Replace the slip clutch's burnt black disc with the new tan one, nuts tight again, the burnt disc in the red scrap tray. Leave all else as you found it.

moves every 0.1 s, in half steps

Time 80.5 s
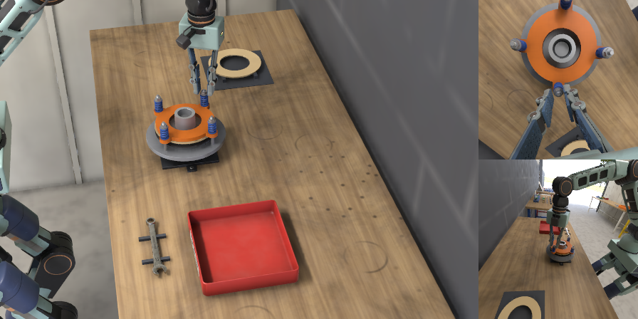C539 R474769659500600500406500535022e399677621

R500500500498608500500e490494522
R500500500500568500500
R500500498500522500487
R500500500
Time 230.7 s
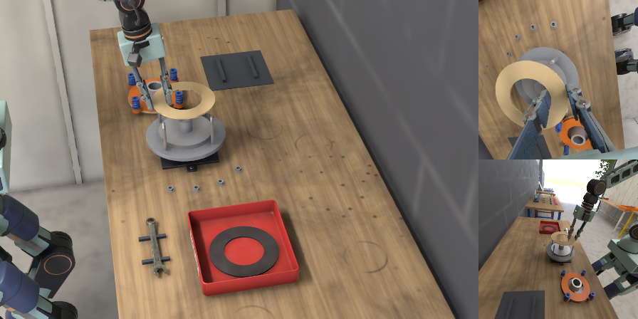C539 R448765640517599503403517481032e361658612

hold
hold
R500498500
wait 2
R500502500
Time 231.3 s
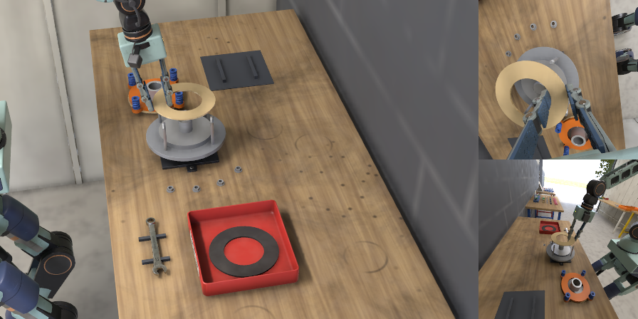C539 R448765640517599503403517481032e362658612

R500504498
R502506498
R502506498
hold
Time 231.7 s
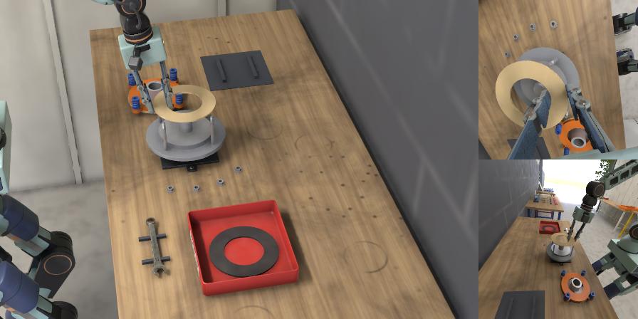C539 R448767639517599503403517481032e363658612

hold
hold
R500502500
R500506500
R500508500
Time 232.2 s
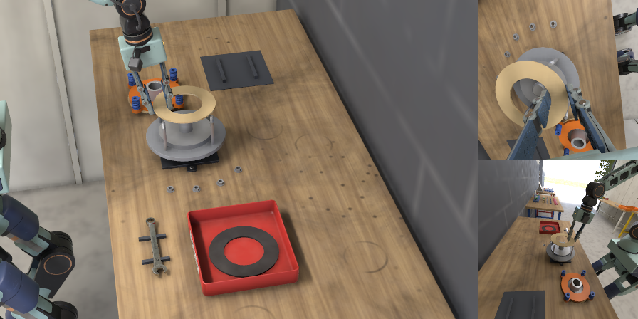C539 R448767640517599503403517481032e363658612

R500510500
R500510500
R500510500
R500506500
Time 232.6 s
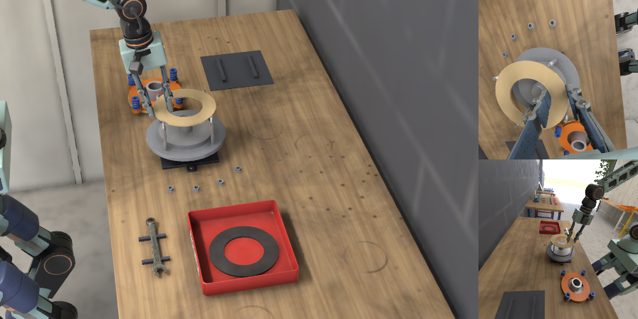C539 R448770640517599503403517481032e364658611

hold
hold
R500508500
R498518500
R498530502
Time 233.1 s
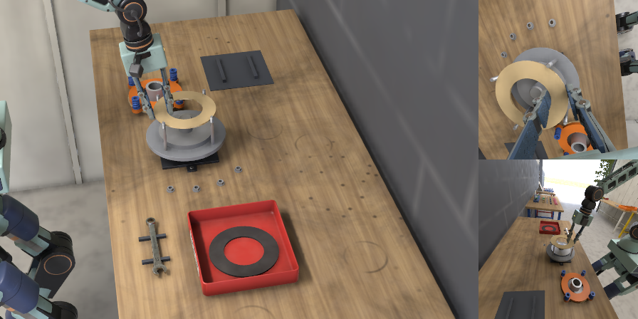C539 R448772639517599503403517481032e365659611

R500540502
R500546500
R500542500e528512485
R498532500
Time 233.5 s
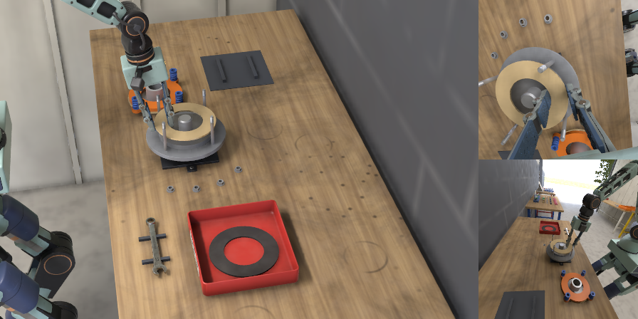C539 R448781640517599503403517481032e372661608

R498522500
R500510500
R500502500
hold
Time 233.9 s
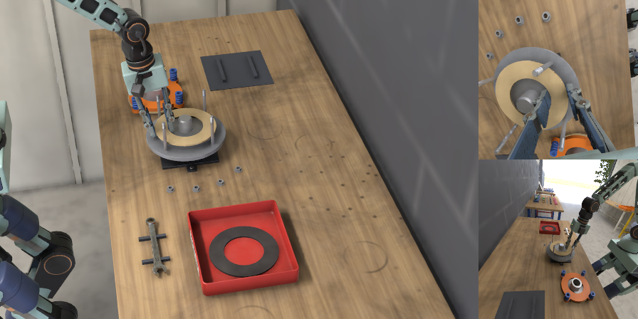C539 R448784640517599503403517481032e374662608

hold
R500502500
R500504500
R500506500
R500508500
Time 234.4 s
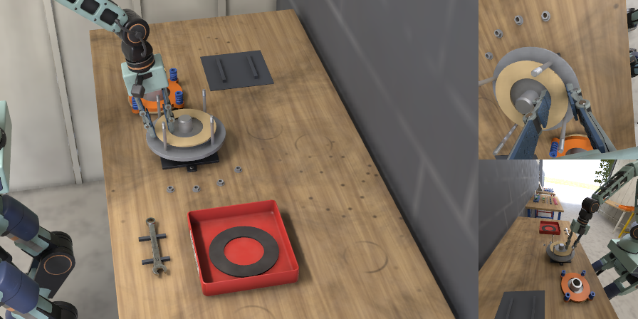C539 R448785640517599503403517481032e374662607

R500508500
R500500500
hold
hold
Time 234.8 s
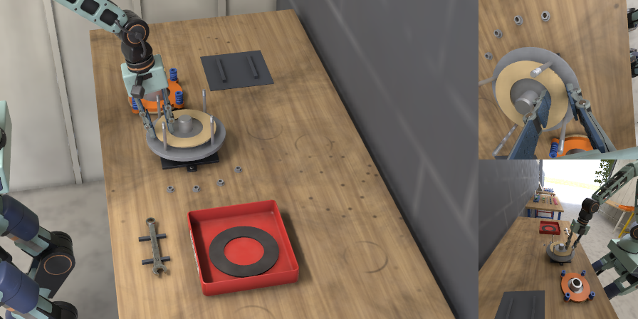C539 R448785640517599503403517481032e374662608

hold
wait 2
R500500500500500500510
R500500500500500500508
hold
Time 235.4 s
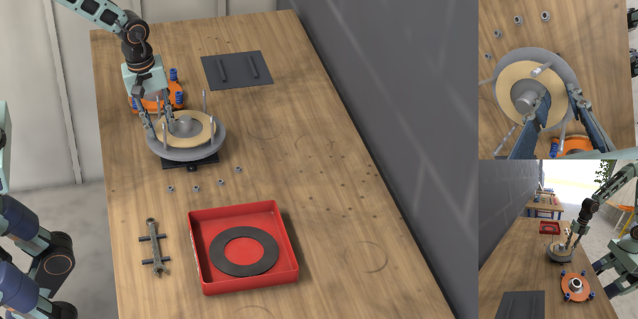C539 R448785640517599503403517481038e374662608

hold
hold
hold
R498486498
R496472499
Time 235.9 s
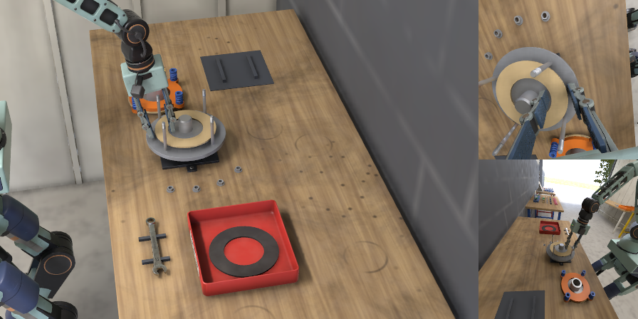C539 R448784640517599503403517481040e373662608

R496464499
R496464499
R498462498
R498454500
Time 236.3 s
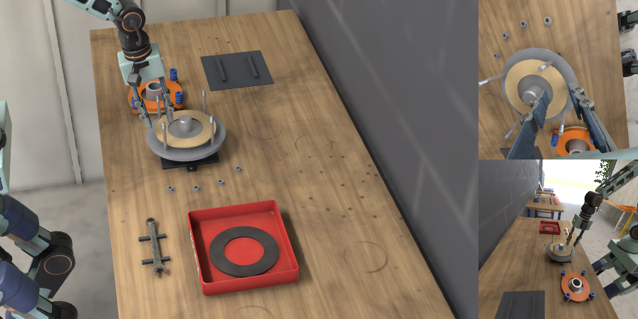C539 R447776639517598503403517481040e367659610

R499434506
R499418516498494500504
R494436546494466503500
R491466577489436506507
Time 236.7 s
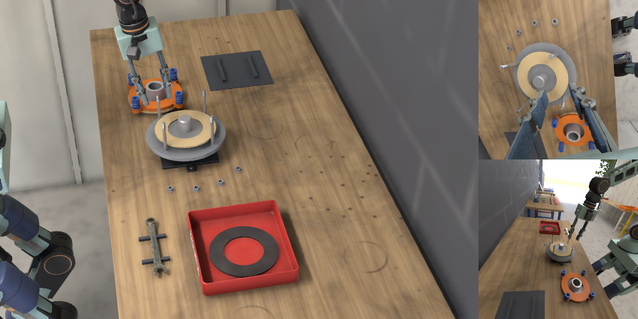C539 R446761644516599503406517471044e360657614

R491488597487418506500e554514484
R487496608487414506504e572522483
R486500614489412508500
R486502616492410510505
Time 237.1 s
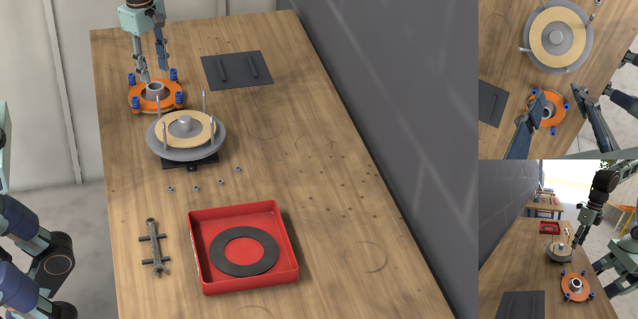C539 R443759667509600501442506419052e374662612

R486502614494410509500
R485504612495414507503
R487518598497424507500e581552534
R491538577499438506500
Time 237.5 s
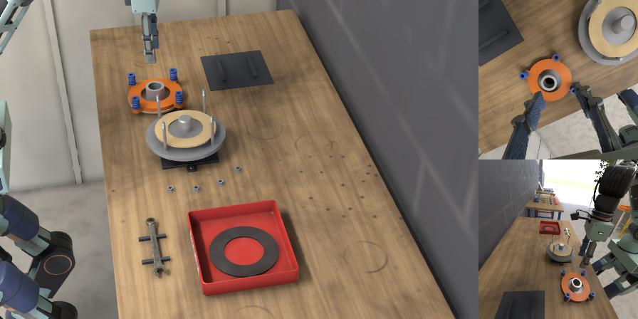C539 R440761691502600499503499400060e394672619

R496568543501464504500
R497590519502488502500
R498578502
R500554498e518516497
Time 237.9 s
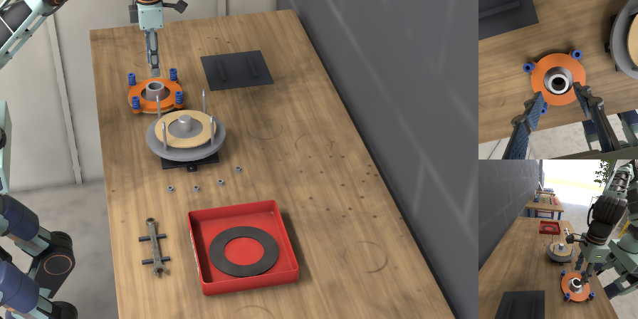C539 R440777697500600499519499402060e403680623

R498526498
hold
R500498500
hold
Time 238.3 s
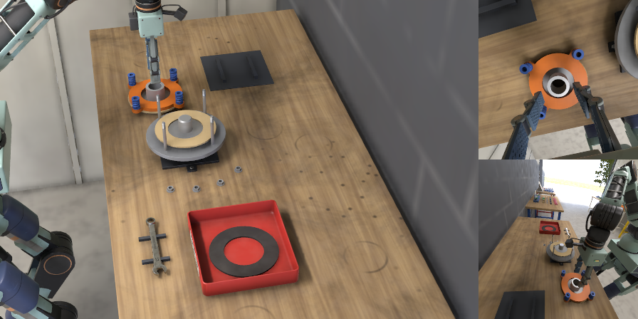C539 R440780697500600500519500402060e404681623

R500502500
R500508500
R500518500
R500530500
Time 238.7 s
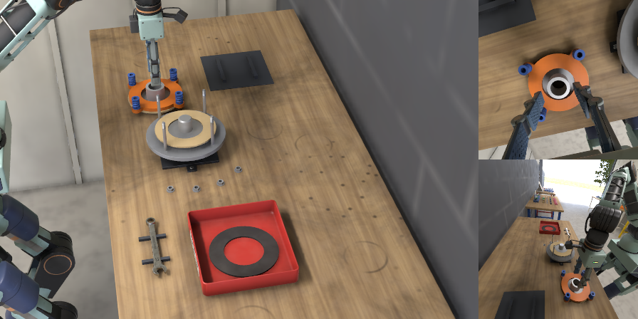C539 R440783697500600500519500402060e404681623

R500538498500500500491
R500538498
R500532500
R500524502
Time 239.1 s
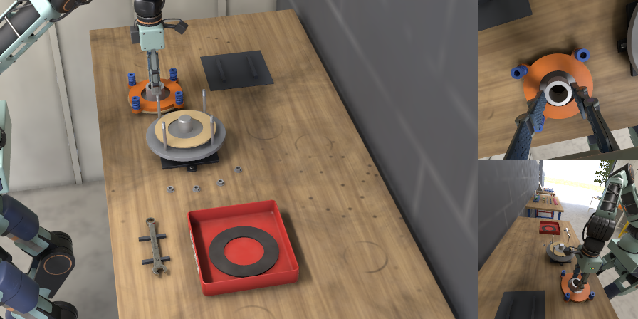C539 R440791697500600500519500402051e407684625

R500522500
R500514500
R500508500
R500504500
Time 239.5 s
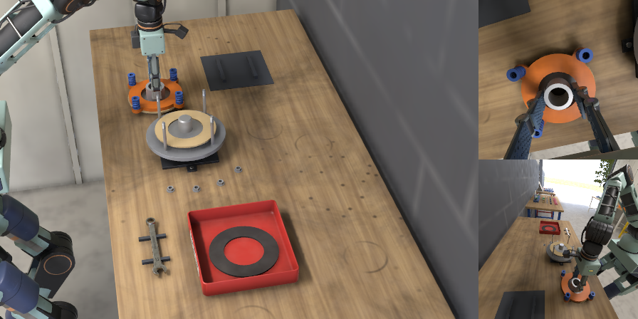C539 R440794697500600500519500402051e408685625

hold
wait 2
R500504498
R500510500e508508497
R500512500
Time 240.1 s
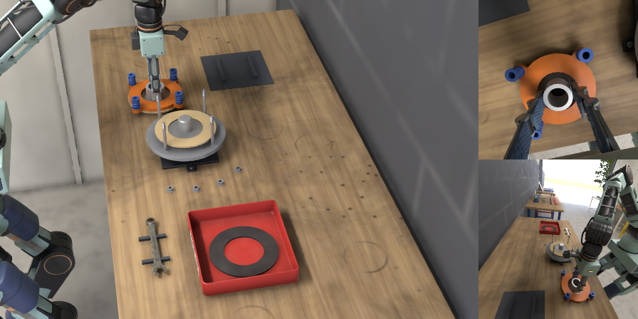C539 R440795697500600500519500402051e408686625

R500512500
R500510500
R500510500
R500510500
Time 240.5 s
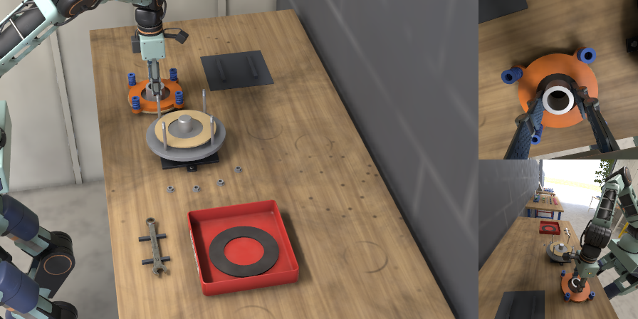C539 R440797697500600500519500402051e409687626

R500512500
R500512500
R500500500
hold
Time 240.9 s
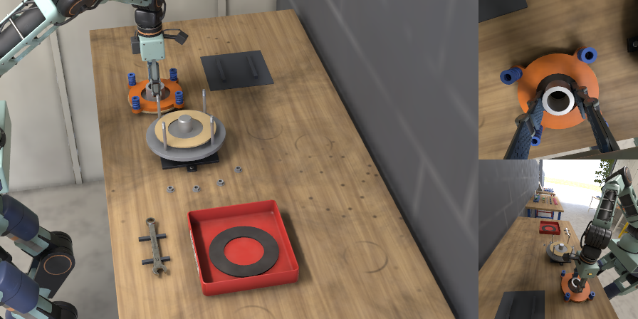C539 R440798697500600500519500402051e409687626

hold
hold
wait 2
R502504500500500500540
R502506500500500500540
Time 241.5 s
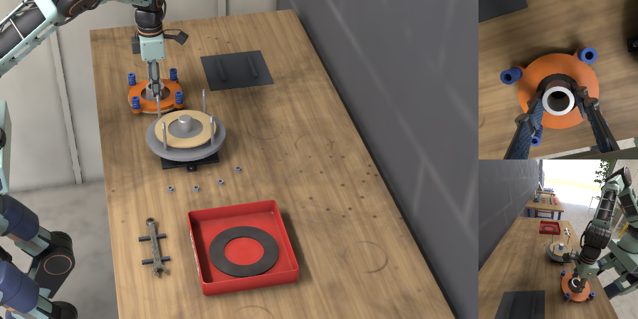C539 R440798697500600500519500402052e409687626

R502510500500500500540
R502512498500500500536
hold
hold
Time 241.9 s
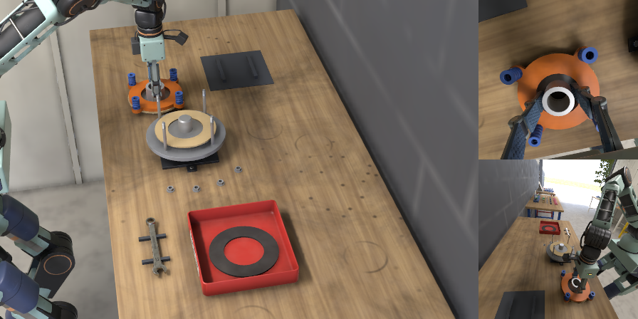C539 R440798697500600500519500402064e410687626

hold
hold
hold
hold
R502502498
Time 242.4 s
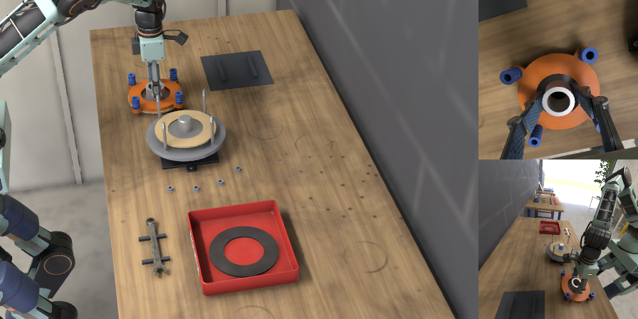C539 R440798697500600500519500402066e410687626

R502496498
R502488498
R502480498
R502474500
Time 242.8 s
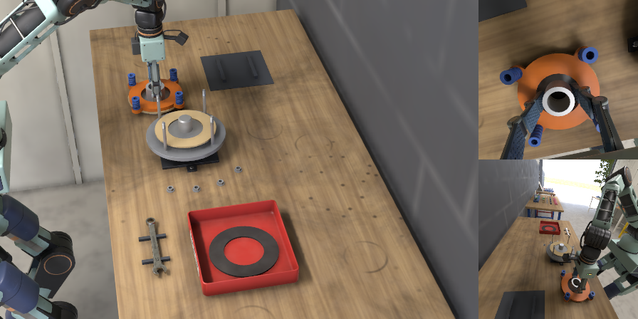C539 R440798697500600500519500402065e409687626

R500470502
hold
R500480500
hold
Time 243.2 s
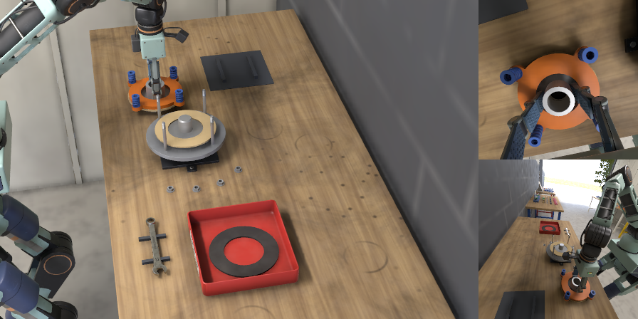C539 R440796697500600500519500402064e409686626

hold
R498484500
hold
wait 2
R498478498
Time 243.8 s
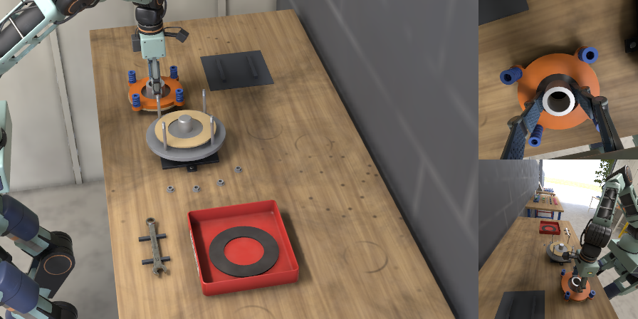C539 R440796697500600500519500402064e409686626

R498470498
R498456500
R500444500
R500430498e481478487
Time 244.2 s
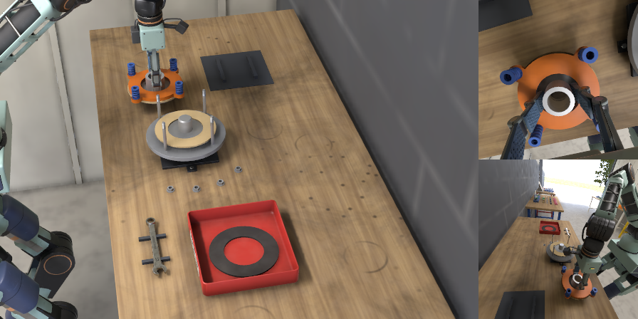C539 R440789697500600500519500402064e406683625

R498422498e479476485
R498420498e474474488
R500420500e474476492
R498420500
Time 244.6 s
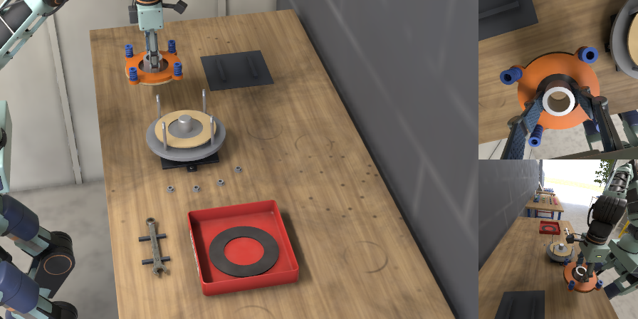C539 R440774697500600500519500402064e402679622

R500418498
R501424494
R504428487
R510440474
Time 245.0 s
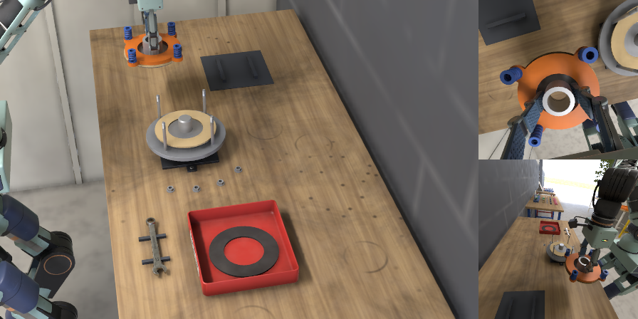C539 R440760695500600500519500402064e397675621

R515456457e485488472
R526472439e487492462
R529482426e484492458
R531488421e484492458
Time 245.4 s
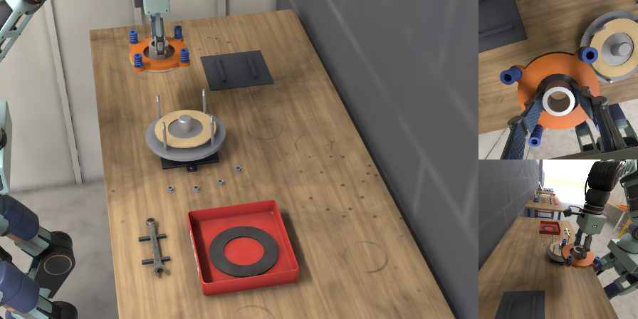C539 R446758681500600500519500402064e394673614

R531488421e485492460
R533486421e485494462
R531486421e487498464
R531486421e487500464
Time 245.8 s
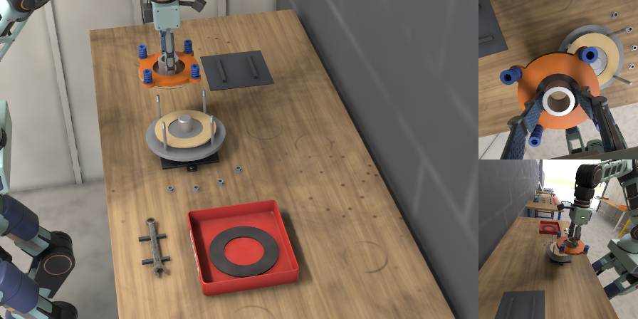C539 R453758664500600500519500402064e392672605

R531486421e490500465
R531488421e490502467
R529488426e493504471
R525492437
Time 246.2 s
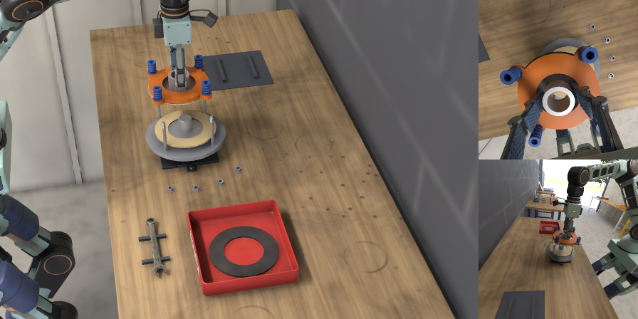C539 R461759648500600500519500402064e391674597

R520498450500500498500
R507504472
R501504492
R496498503
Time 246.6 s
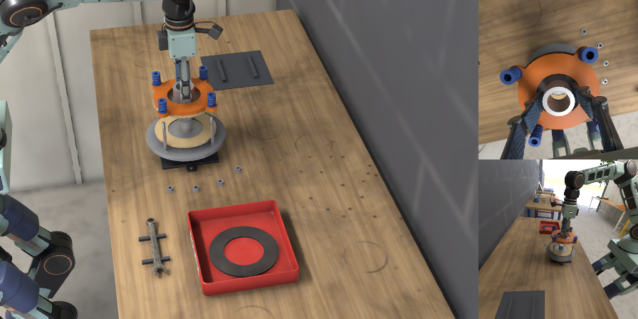C539 R463763642500600500519500402064e391675594

R498494502
hold
hold
R496484501
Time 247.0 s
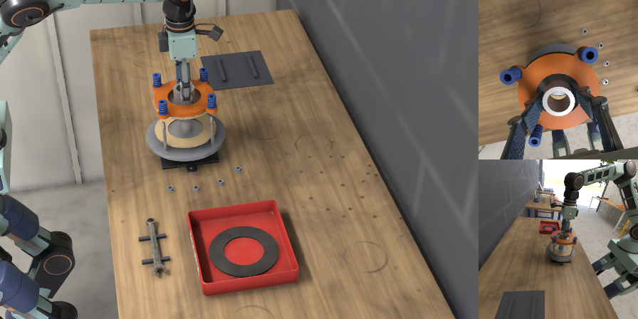C539 R463763643500600500519500402064e392675594

hold
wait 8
R498488498
R496490499
R496492501
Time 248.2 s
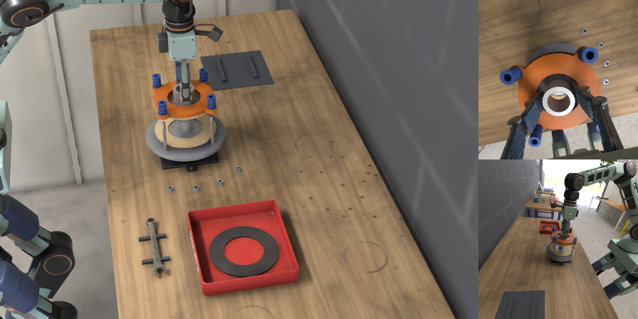C539 R463764643500600500519500402064e392675594

R496494501
R496498501
R496500499
R498498500
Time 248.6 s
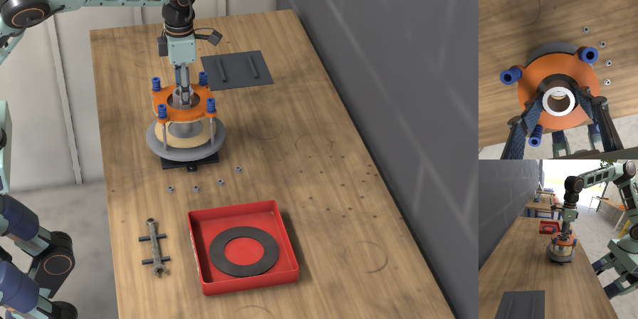C539 R462767643500600500519500402064e392676594

R498496500
R498494498
R498492498
R498488498
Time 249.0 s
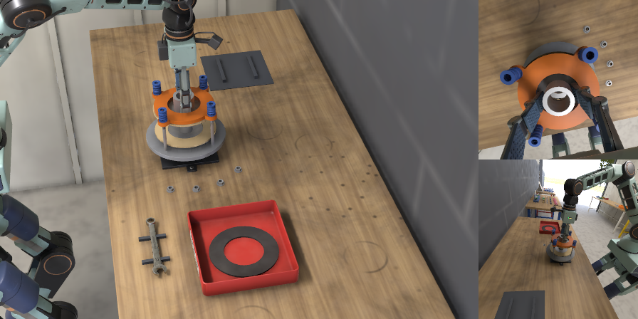C539 R462769643500600500519500402064e393676594

hold
hold
hold
R498486500
R498488500
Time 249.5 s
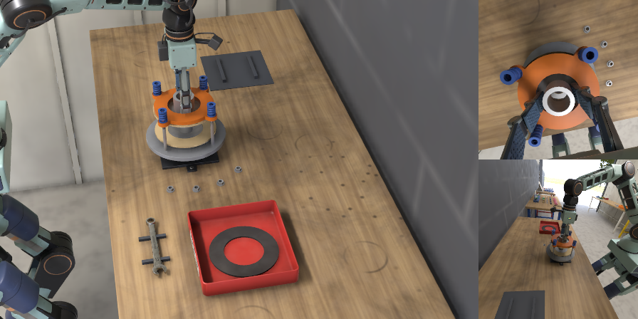C539 R463769643500600500519500402064e393676594

R498492500
R496498499
R496506499e505506493
R498512500
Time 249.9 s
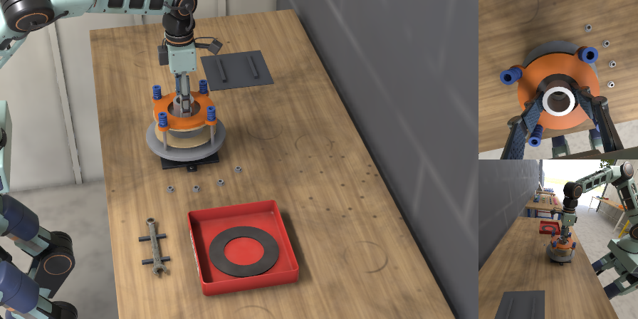C539 R462773643500600500519500402064e394677593

R498516500
R496518501
R496516501
R498510498
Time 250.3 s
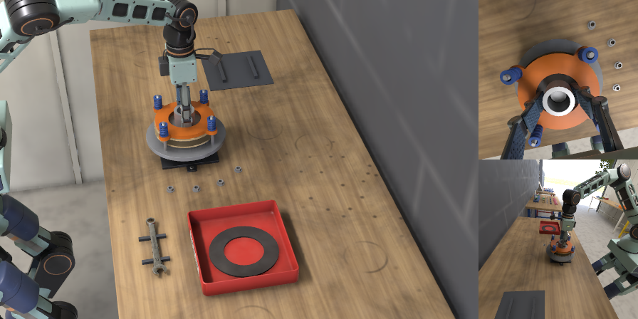C539 R462780643500600500519500402064e397679593

R500504500
R500498500
R500496500
R500498500
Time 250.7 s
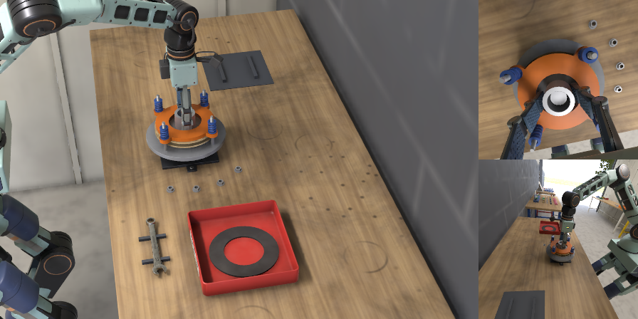C539 R463782643500600499519499402065e398680593

R500500500
hold
hold
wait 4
R500498500502500500490
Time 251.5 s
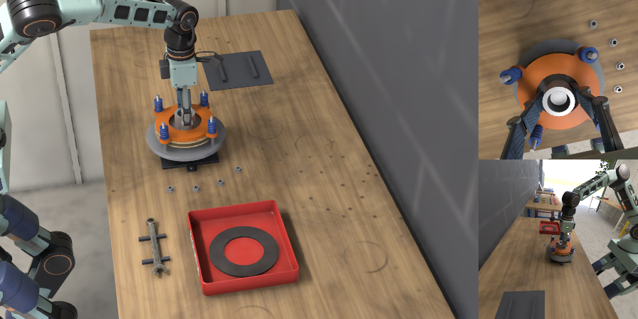C539 R463782643500600499519499402066e398681593

R502496500502500500490
R502494500502500500490
R500496500500500500490
R500494498500500500490
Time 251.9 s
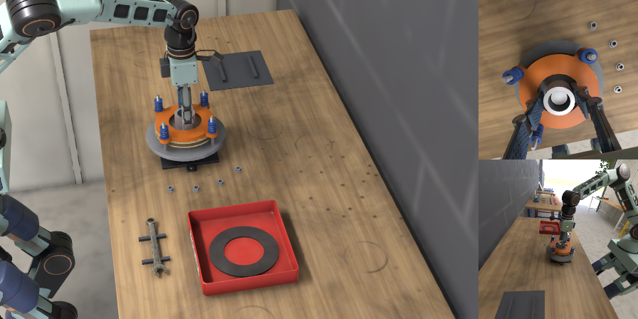C539 R463780643501600500519500402053e398680593

R498494498
R498486500
R498474500500500500508
R498458500e487490496
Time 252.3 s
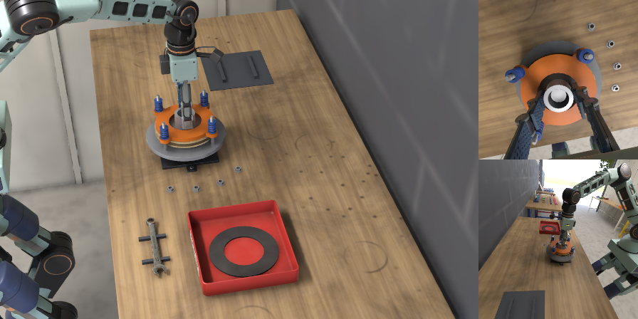C539 R463777643501600500519500402053e396679593

R498448498
R501450496
R502456489500502502493
R507462462500504502500
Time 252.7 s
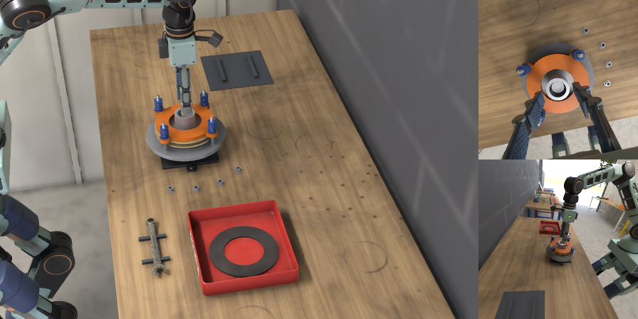C539 R463766642500600500519500402058e393676593

R514466430500506500484
R519480401500508500500e479502463
R522496386500510500474e486510456
R522508386500510500500e490514457
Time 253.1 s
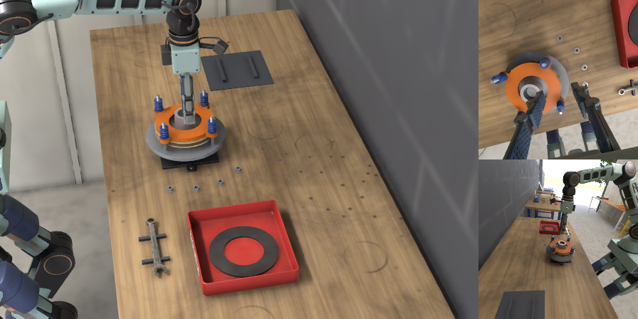C539 R467762622500600500513500401048e388676586

R520516397500510500482
R515542424498510500500
R511570449498508500500
R504594477500506500500e522530478
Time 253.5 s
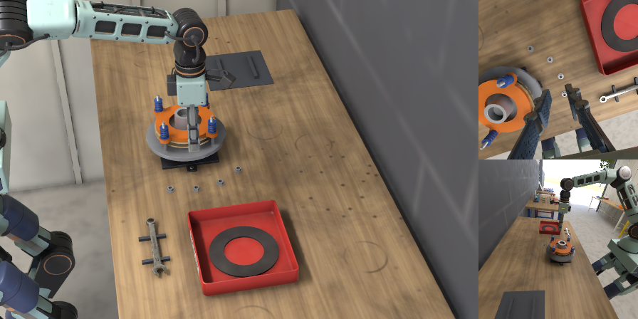C539 R470771604500600500506500400030e389681579

R501604494e527534481
R500586502498502498500e523528490
R498558502498502498500
R498528500
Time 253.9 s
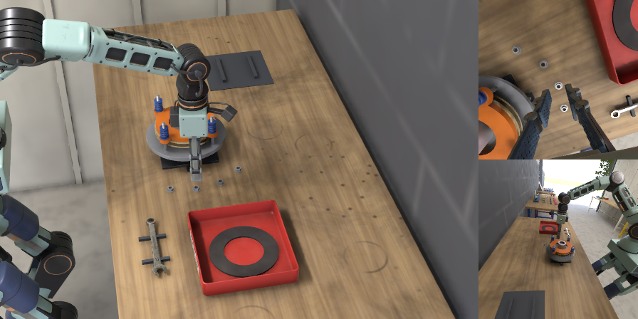C539 R470789604500600500503500400030e394687576

R500508500
hold
hold
hold
hold
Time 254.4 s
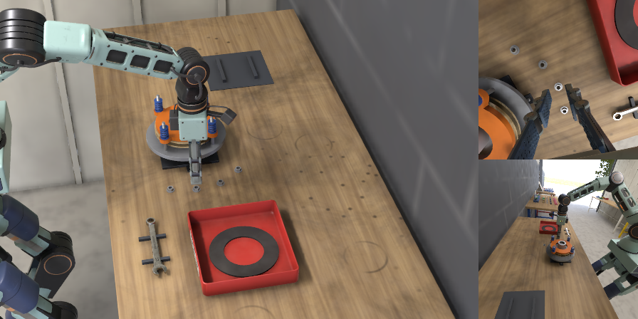C539 R470790604500600500503500400030e394687576

R500510500
R500522500
R500532500
R500538500
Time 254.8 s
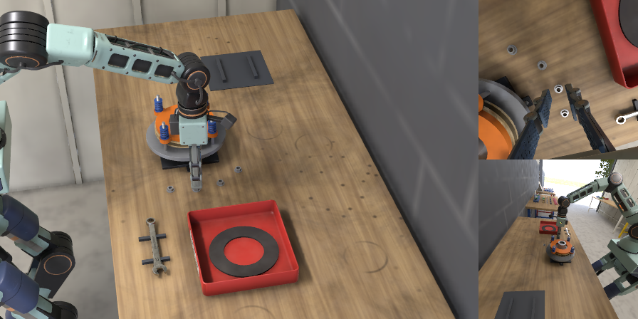C539 R471794604500600500503500400030e396689576

R498530500
R500516500
R500506500
hold
